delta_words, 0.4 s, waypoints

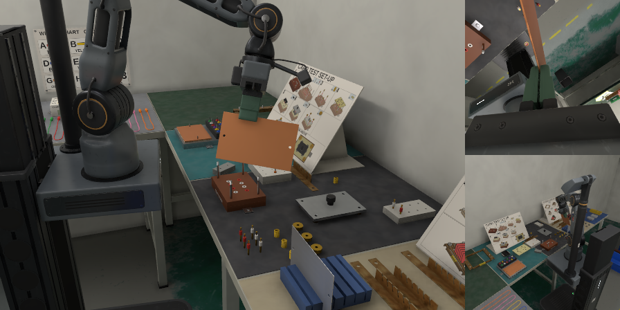R 32 262 809, -18 93 -32, -6 -33 -94, 0. Base. Camera 557, 0 40 92, 100 1 0

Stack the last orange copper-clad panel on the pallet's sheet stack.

R left 25 up 8 away 56 tipnear 5 ccw 25 tipleft 7 close 1 B500500500
